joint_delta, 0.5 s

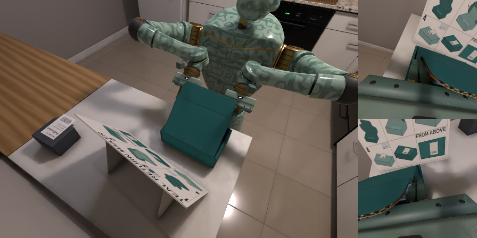R joints 128 32 -101 132 -164 110 72, 551 -100 944, 79 -2 -62, -6 -100 -4, 2. L joints 127 37 -100 133 -164 106 70, 558 119 947, 79 0 -61, 4 -100 5, 2. Torso joints 157. Base. Camera 1014 156 1469, -57 -31 -76, -49 87 1

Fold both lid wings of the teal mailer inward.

R494500500501497492499498 L557498478531541494536532 T501 B500500500
